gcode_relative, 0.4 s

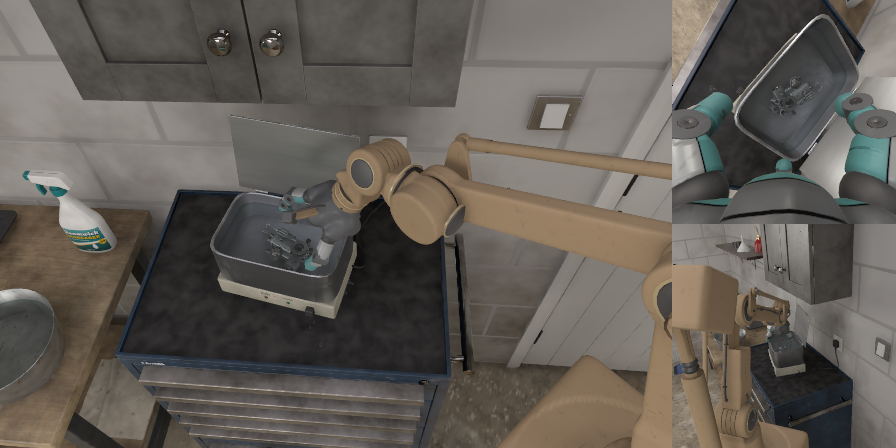R 123 -619 248, 29 -44 -85, -67 -73 15, 112, tips 0 -67 119, 57 33 119, -58 33 120. Camera 422 -149 956, -37 -50 -78, -77 64 -5

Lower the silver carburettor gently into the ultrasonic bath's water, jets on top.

M2
